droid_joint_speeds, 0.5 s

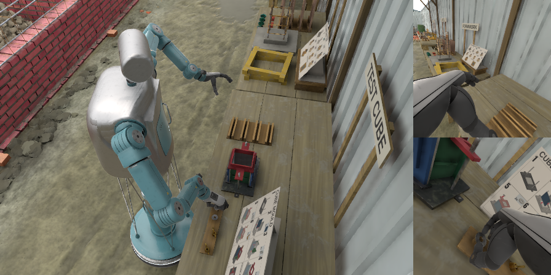R joints 38 41 -95 101 -2 -68 107, 357 -206 27, 0 0 -100, 97 -25 0, 14, tips 17 26 107, 18 66 108, 6 43 71. L joints 67 94 -107 121 -18 -36 173, 418 435 275, 63 -44 -64, -58 -82 0, 96, tips 15 26 115, 21 -119 116, 4 -120 117. Torso joints 488. Base. Camera 329 -1013 1421, -1 68 -73, 100 -1 -2

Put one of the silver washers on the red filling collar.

[0.25, 0.06, 0.06, 0.44, 0.27, -0.29, -0.26, 0.88, 0.001, -0.002, 0.001, 0.000, 0.000, 0.000, 0.000, 0.000, -0.005, 0.00, -0.01, -0.01, -0.01, -0.01, 0.00, 0.01, 0.00, 0.000, 0.000, 0.000, 0.000, 0.000, 0.000, 0.000, 0.000, 0.000, 0.003, 0.000, 0.000, 0.000]
